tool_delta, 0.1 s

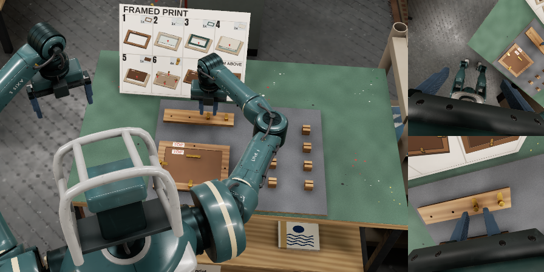R 45 1420 1148, 0 100 0, 100 0 -7, 30. L -306 1043 853, 0 100 0, 93 0 38, 110. Base. Camera 1484, 2 80 59, 100 -2 0

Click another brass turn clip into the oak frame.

R500500505500500500500 L500500500 B500500500
